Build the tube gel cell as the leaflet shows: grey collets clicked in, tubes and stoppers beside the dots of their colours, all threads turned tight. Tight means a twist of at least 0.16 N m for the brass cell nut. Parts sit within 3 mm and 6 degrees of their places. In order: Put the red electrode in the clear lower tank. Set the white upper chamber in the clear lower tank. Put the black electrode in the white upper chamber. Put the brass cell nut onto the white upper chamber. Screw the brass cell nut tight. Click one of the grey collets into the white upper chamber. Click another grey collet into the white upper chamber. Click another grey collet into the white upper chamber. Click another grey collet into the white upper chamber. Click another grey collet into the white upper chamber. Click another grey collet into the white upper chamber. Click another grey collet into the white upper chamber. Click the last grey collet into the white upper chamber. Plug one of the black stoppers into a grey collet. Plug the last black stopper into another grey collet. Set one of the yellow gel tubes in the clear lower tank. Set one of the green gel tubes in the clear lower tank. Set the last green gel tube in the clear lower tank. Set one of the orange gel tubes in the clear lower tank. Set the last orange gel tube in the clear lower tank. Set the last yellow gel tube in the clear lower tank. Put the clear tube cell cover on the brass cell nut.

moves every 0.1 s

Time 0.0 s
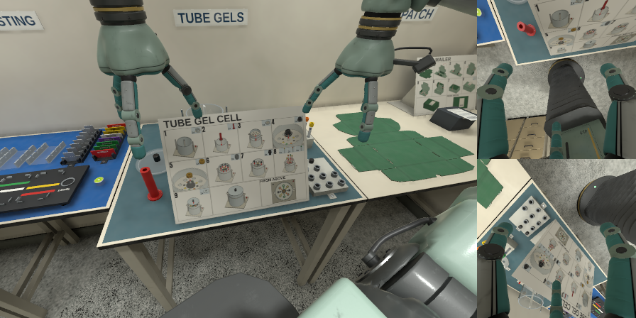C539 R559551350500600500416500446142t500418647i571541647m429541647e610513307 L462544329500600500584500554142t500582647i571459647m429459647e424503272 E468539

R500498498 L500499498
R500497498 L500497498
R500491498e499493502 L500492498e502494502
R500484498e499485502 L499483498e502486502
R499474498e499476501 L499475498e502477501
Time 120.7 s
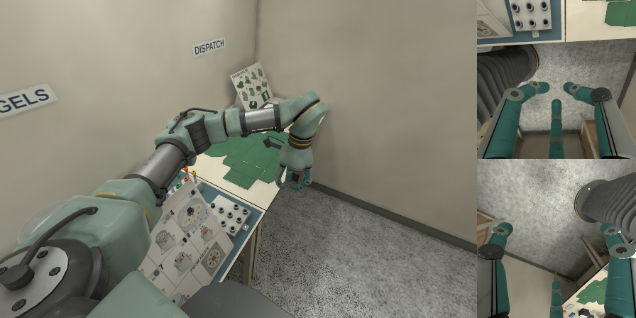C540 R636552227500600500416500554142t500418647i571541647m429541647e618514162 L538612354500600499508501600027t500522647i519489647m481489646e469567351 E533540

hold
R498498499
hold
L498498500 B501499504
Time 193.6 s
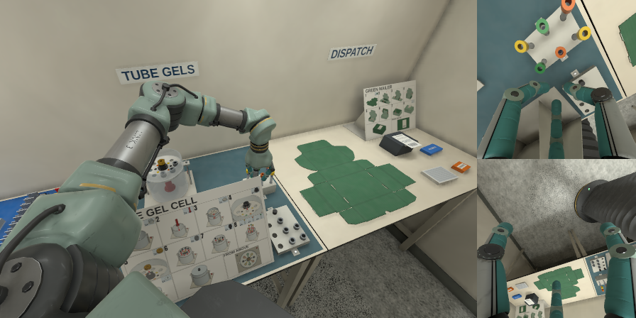C540 R636551227500600500416500554142t500418647i571541647m429541647e618514162 L520636378503600502597496524027t500522647i518489647m481489646e457550353 E533540

L542516448499494502500
L538523450499494501500
L534530454499494501500
L526537465
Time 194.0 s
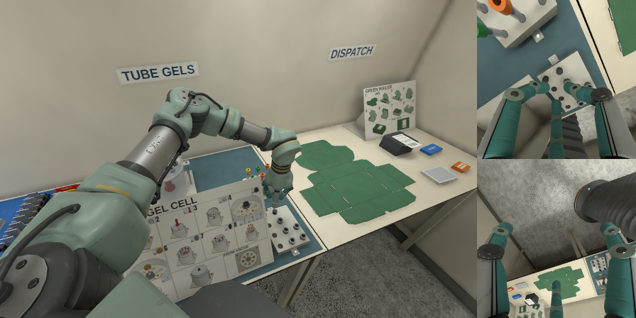C540 R636551227500600500416500554142t500418647i571541647m429541647e618514162 L534644361501600501595499531027t500522647i518489647m481489646e470554352 E533540

L517539475500497501500
L508533487e518523495
L502523494e513514496
L499512498e505509498
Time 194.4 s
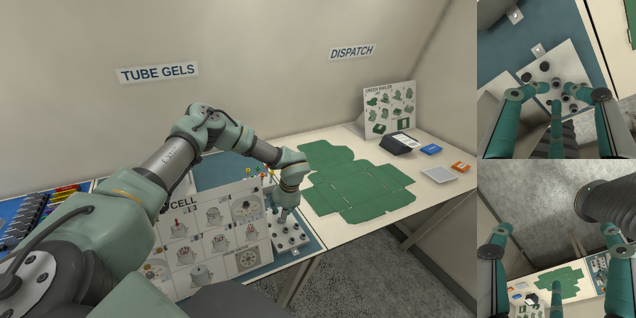C540 R635551227500600500416500554142t500418647i571541647m429541647e618513162 L539655355500600501594500534027t500522647i518489647m481489646e477562350 E533540

Le503504499
hold
hold
hold
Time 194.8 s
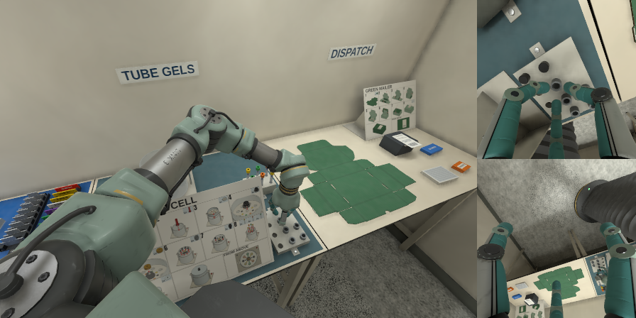C540 R635551227500600500416500554142t500418647i571541647m429541647e618513162 L539657355500600501594500534027t500522647i518489647m481489646e478562350 E533540

hold
hold
L498499501
L497499501
hold
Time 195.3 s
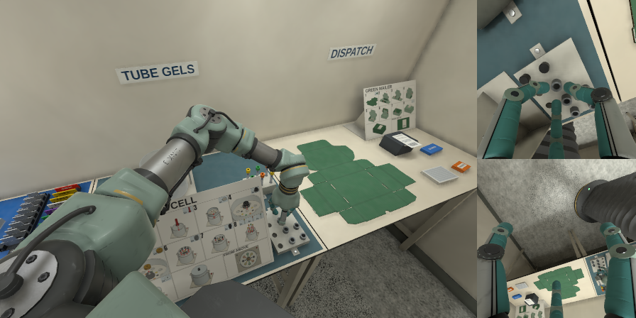C540 R635551227500600500416500554142t500418647i571541647m429541647e618513162 L538657355500600501594500534027t500522647i518489647m481489646e478562350 E533540

hold
hold
L499505499
L499511499
L499516499
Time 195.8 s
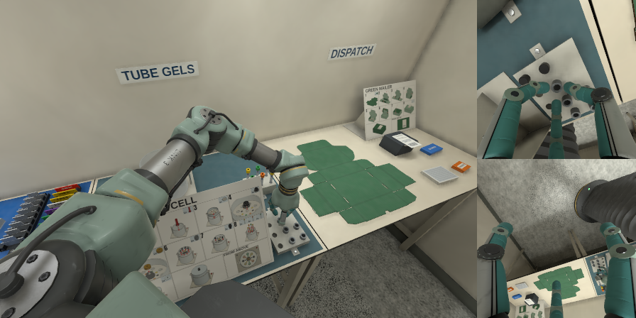C540 R635551227500600500416500554142t500418647i571541647m429541647e618513162 L538659355500600501594500534027t500522647i518489647m481489646e478564350 E533540

L498515499499500499500
L498510499
L498504500
L498501499500500500500
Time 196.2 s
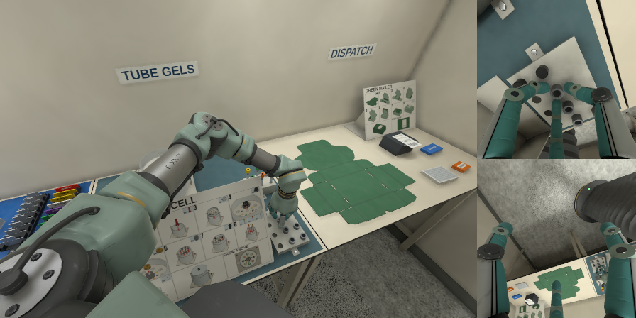C540 R635551227500600500416500554142t500418647i571541647m429541647e618513162 L538663355500600500594500534027t500522647i518489647m481489646e478567350 E533540

Lt500496500i497502500m503502500
L499499499t500495500i496502500
Lt500495500i496502500m504502500
Lt500495500i496502500m504502500
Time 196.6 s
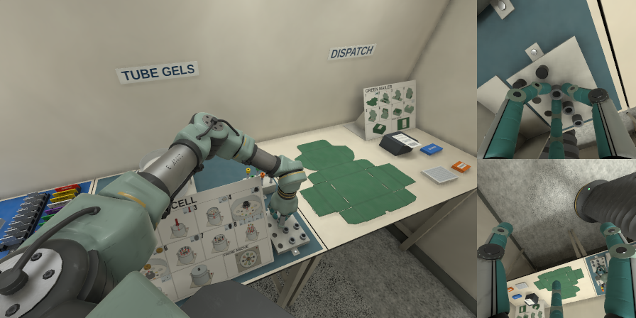C540 R635551227500600500416500554142t500418647i571541647m429541647e618513162 L538663355500600500594500533020t500518647i516491647m484491646e478567350 E533540

Lt500500499i496503500m504502500
Lt500498499i499501499m500501500
Lt500495498i495503497m504503498
Lt500491497i491505495m508505496
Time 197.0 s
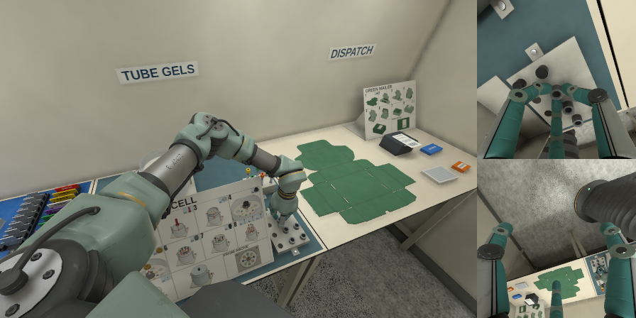C540 R635551227500600500416500554142t500418647i571541647m429541647e618513162 L538663355500600500594500534018t500517647i515491647m485491647e478567350 E533540

L498498500t500490496i489507494m511506494
L498492500
L498484500
L498472500
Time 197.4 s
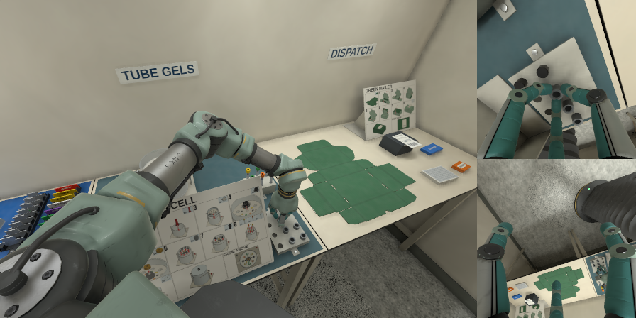C540 R635551227500600500416500554142t500418647i571541647m429541647e618513162 L538661355500600500594500534017t500516647i514492646m486491646e478566350 E533540

L496462502
L492450508501499499500
L486444516
L477445527502497499500
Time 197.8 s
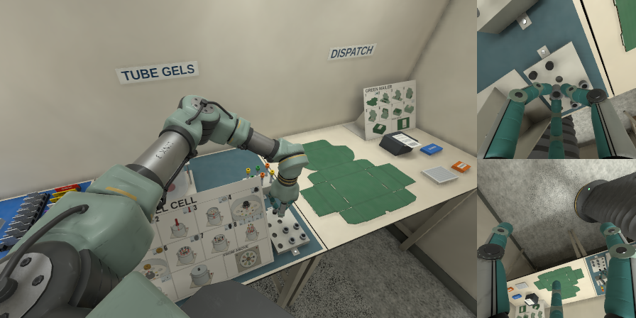C540 R635551227500600500416500554142t500418647i571541647m429541647e618513162 L536646358501600501594499534016t500516647i514492646m486491646e473555352 E533540

L469454537502496499500
L462466545503495498500
L457477549503495498500
L454484550503494497500
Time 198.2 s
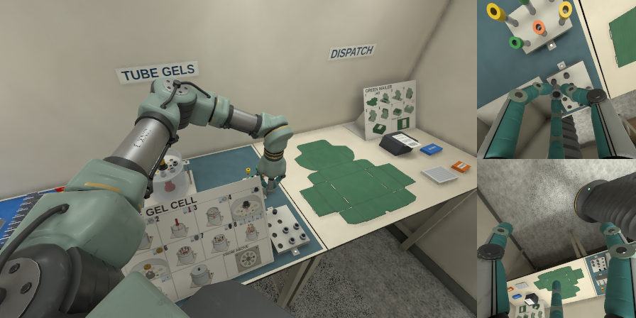C540 R635551227500600500416500554142t500418647i571541647m429541647e618513162 L525633372503600504592496539016t500516647i514492646m486491646e460547353 E533540

L451487550504494497500
L449487547504494497500
L447487544504494498500
L444487540504494498500
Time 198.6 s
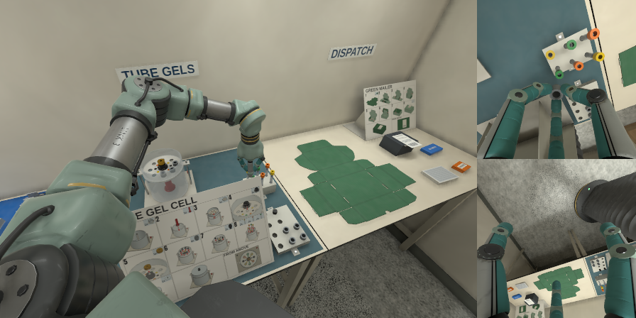C540 R636551227500600500416500554142t500418647i571541647m429541647e618514162 L509629388506599508589491545016t500516647i514492646m486491646e447546352 E533540

L442487536504494497500e462497494
L439487533504494497500e461496492
L437487529504494497500
L435487525504494497500
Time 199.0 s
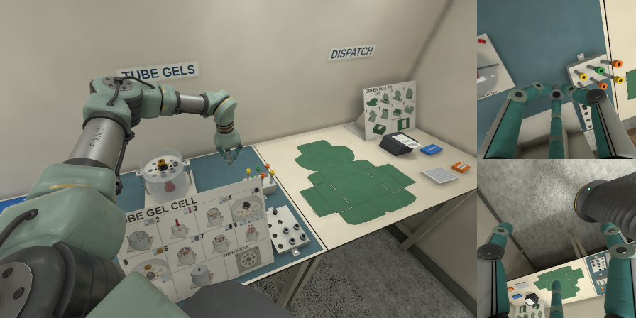C540 R636552227500600500416500554142t500418647i571541647m429541647e619514162 L489626401508599513585486551016t500516647i514492646m486491646e432546349 E533540

L434487520503494497500
L433487516503494496500
L432487512503494496500
L431488508503494496500
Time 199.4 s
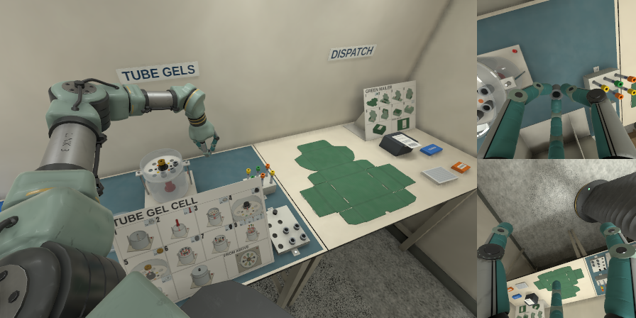C540 R636552227500600500416500554142t500418647i571541647m429541647e619514162 L466622407512598518580480556016t500516647i514492646m486491646e417546343 E533540

L431488505503494497500
L431489502503494497500
L432491500503494497500m509507495
L438495499503495497500
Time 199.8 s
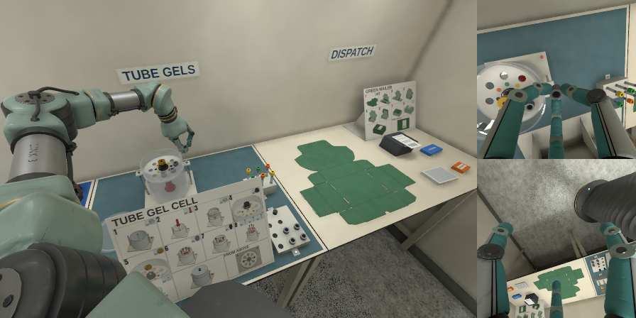C540 R636551227500600500416500554142t500418647i571541647m429541647e619514162 L443618409514596522575475561016t500516647i514492646m486492646e402549334 E533540

L448500498502496498500
L464504498502497499500
L479507499
L491506499
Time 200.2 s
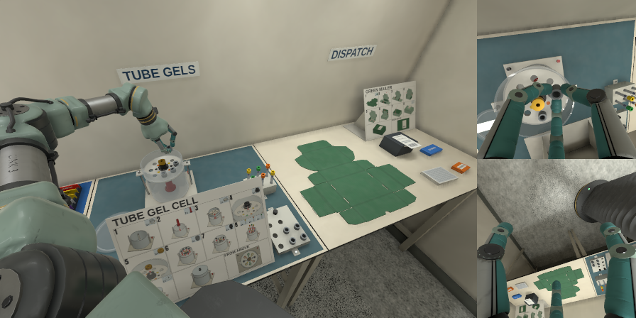C540 R636551227500600500416500554142t500418647i571541647m429541647e619514162 L429619409516596525572472563016t500516647i514492646m486492646e395551329 E533540

L497503499500500500500
hold
hold
hold
hold
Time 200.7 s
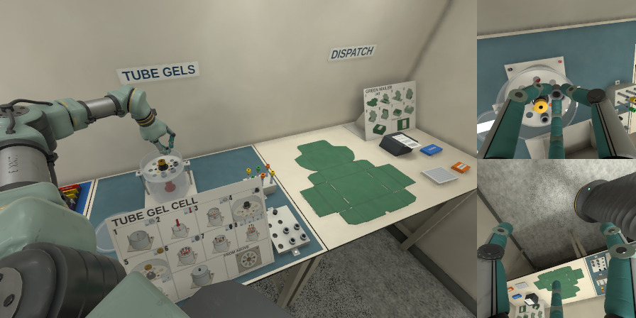C540 R636551227500600500416500554142t500418647i571541647m429541647e619514162 L427621409516596525572472563016t500516647i514492646m486492646e395552328 E533540

hold
L501498498
L502498498
hold
L501498498
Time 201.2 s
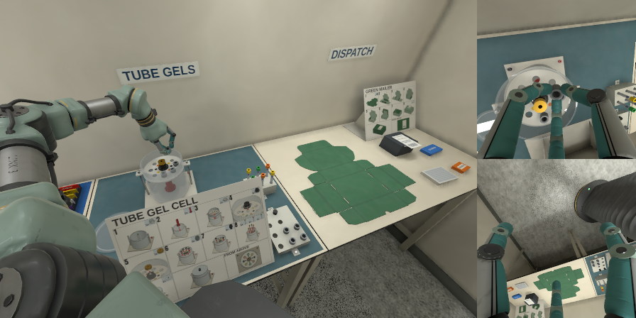C540 R636552227500600500416500554142t500418647i571541647m429541647e619514162 L428620408515596525572472563016t500516647i514492646m486492646e395552328 E533540

hold
hold
hold
L500504499
L500510499
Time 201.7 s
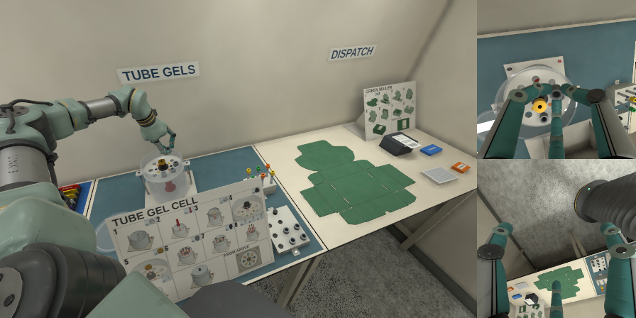C540 R636551227500600500416500554142t500418647i571541647m429541647e619514162 L428621408516596525572472563016t500516647i514492646m486492646e395552329 E533540

L500518499
L500523499500500499500
L500522499
L500517498
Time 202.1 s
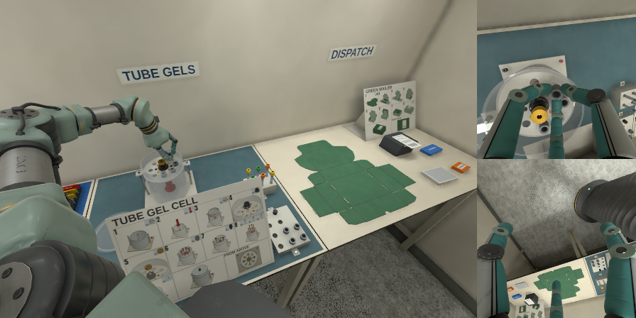C540 R636552227500600500416500554142t500418647i571541647m429541647e619514162 L428629408516596524572472563016t500516647i514492646m485492646e396554330 E533540

L500511498
L499507498
L499505497
L499502497
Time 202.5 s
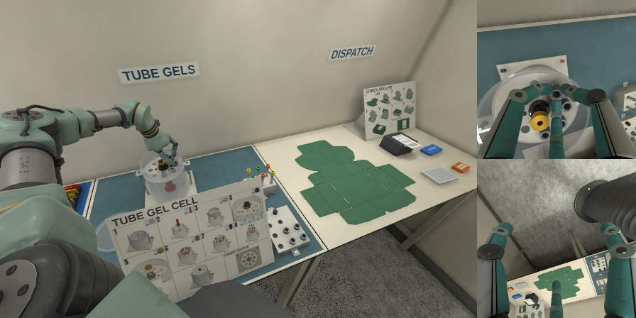C540 R636551227500600500416500554142t500418647i571541647m429541647e619514162 L428632408516596525572471563016t500516647i514492646m485492646e397555330 E533540

L499502497
L499501498
hold
L500501498
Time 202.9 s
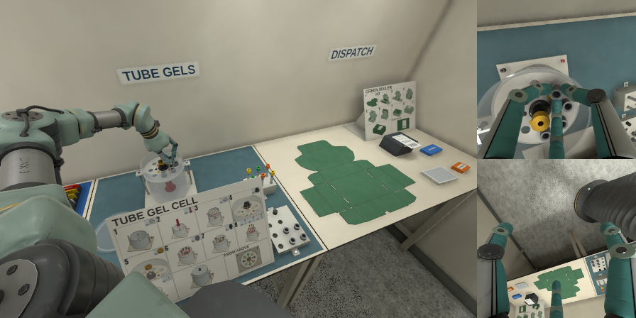C540 R636552227500600500416500554142t500418647i571541647m429541647e619514162 L428632408516595525572471563016t500516647i514492646m485492646e396555330 E533540

hold
hold
L500499499
hold
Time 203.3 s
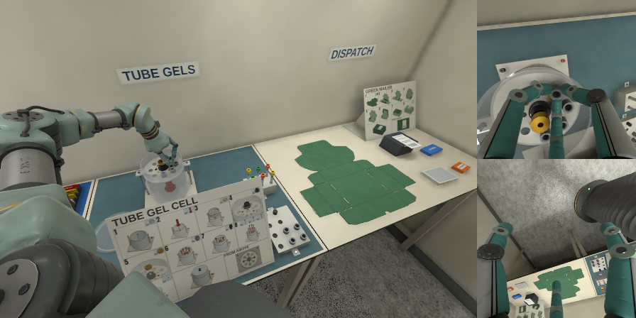C540 R636552227500600500416500554142t500418647i571541647m429541647e619514162 L428633408516596525572471563016t500516647i514492646m485492646e396555330 E533540

L500499499
L500500499
hold
Li491507496m510505495
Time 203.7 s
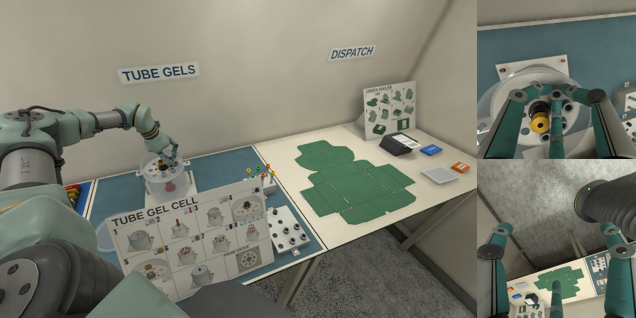C540 R636552227500600500416500554142t500418647i571541647m429541647e619514162 L428633408516596525572471563016t500516647i514492646m485492646e397555330 E533540

hold
hold
Lt500495498i495503498m505503498
L499499499t500501500i499500500m500501500
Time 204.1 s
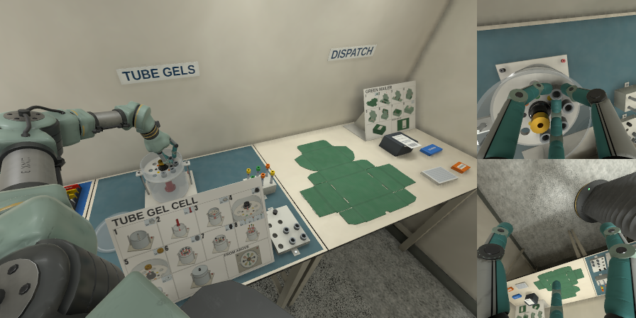C540 R636552227500600500416500554142t500418647i571541647m429541647e619514162 L428633408516596525572471563017t500517647i514492647m486492646e397555330 E533540

Lt500501500i501499500m498500500
Lt500502499i502498499m497499500
Lt500502499i503498499m496498500
Lt500503499i503498499
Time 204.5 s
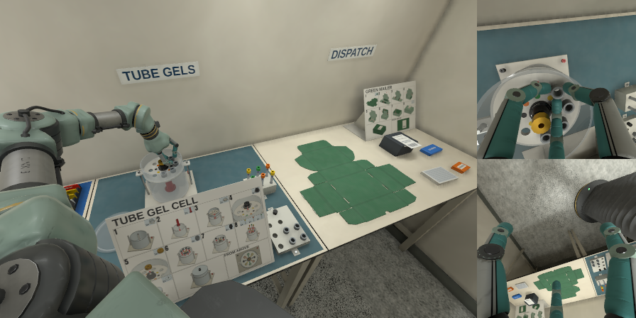C540 R636551227500600500416500554142t500418647i571541647m429541647e619514162 L428633408516595525572471563023t500521647i517491646m483491646e397555330 E533540

hold
Li501499500
Lt500501500m499499501
hold
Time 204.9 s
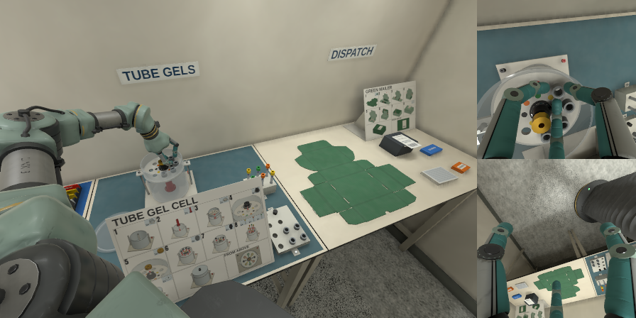C540 R636551227500600500416500554142t500418647i571541647m429541647e619514162 L428633408516596525572471563026t500522646i518489646m482491646e397555330 E533540

L500497499m499498500
L500495499m498498500
L500492499
L500489499m500500501
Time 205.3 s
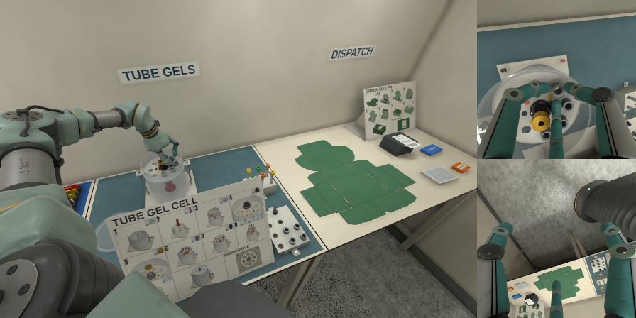C540 R636552227500600500416500554142t500418647i571541647m429541647e619514162 L428632408516596525572471563028t500522647i518489646m481489646e396555330 E533540

L500489498499500501500t500495500i497502501m503502501
L501491498498500502500e506494504
L501493499498500503500t500495500i496502500m504503500e508494507
L501495500497500503500t500495500i495503500m505503500e510494508
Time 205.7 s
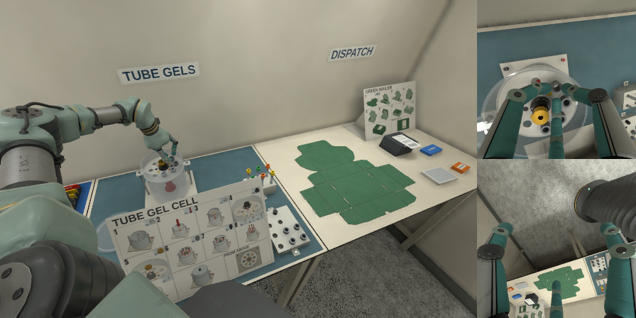C540 R636552227500600500416500554142t500418647i571541647m429541647e619514162 L428630408514596523572474564019t500517647i515491647m484491647e397554330 E533540

L501496500497500503500t500495500i495503500m505503500
L501496499497500504500t500495500i496503500m505503500
L501496499497499504500t500495500i495503500m505503500
L501497499497499504500t500495500i495503500m505503500
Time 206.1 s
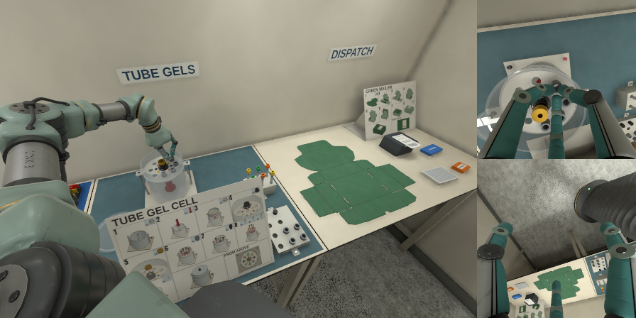C540 R636551227500600500416500554142t500418647i571541647m429541647e619514162 L428629408510598519573480565006t500511647i510495647m490495647e399552332 E533540

L501502500496500503500t500495500i495503500m505503500
L501509500496500502500t500495500i495503500m506503500
L501513500496500502500t500497498i495502497m505503497
L501514500498500501500t500493497i491505495m509505495
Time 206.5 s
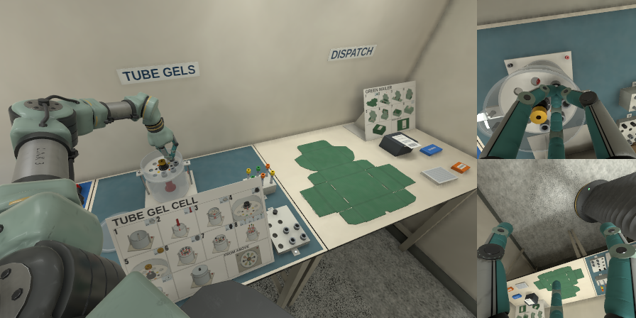C540 R636552227500600500416500554142t500418647i571541647m429541647e619514163 L429631409507599515573484566000t500508647i507497647m495497646e403552336 E533540

L499515499t500495497i493503496m505503497
Lt500490495i487506493m511506494
Lt500479488i474513481m523513483
Lt500470478i464519465m533519468
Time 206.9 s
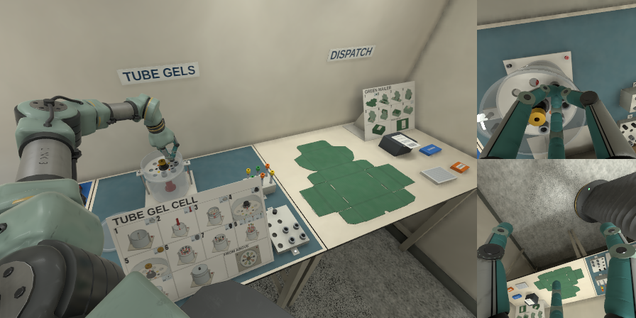C540 R636552228499600500416499554142t500418647i571541647m429541647e619514164 L429631410508599515574484566000t500507646i506498646m496497645e404553338 E533540

Lt500469477i463520463m534520466
Lt500470478i464519465m533520467
L496507498t500473481i466518469m531519471
L496500498t500476485i470516475m527517477
L496489498t500480488i474513480m523514482
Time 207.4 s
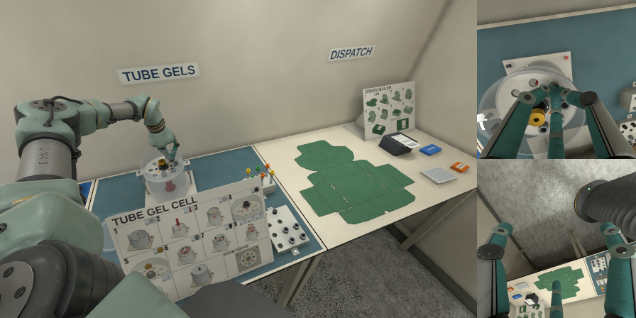C540 R636552228500600500416500554142t500418647i571541647m429541647e619514163 L429631410508599515574484566000t500506646i506498646m496497645e404552337 E533540

L497474498t500479487i473514479m524515481
L504465499t500482489i476512482m522513483
L514465499500499500500t500495494i490505491m508505492
L530476501499497500500t500510499i506495498m492496499
